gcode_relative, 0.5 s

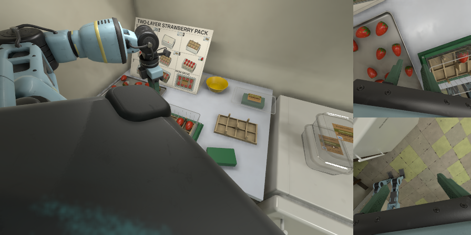R 330 -373 200, 0 0 -100, 0 -100 0, 110. L 355 531 108, 1 0 -100, -9 -100 0, 42. Base. Head 53 50. Camera 124 62 526, 39 52 -76, 80 -60 0

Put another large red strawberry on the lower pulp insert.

T2 G91 G1 X-10.0 Y85.7 Z-38.8 A0.2 B0.5 C-17.9 S42.2
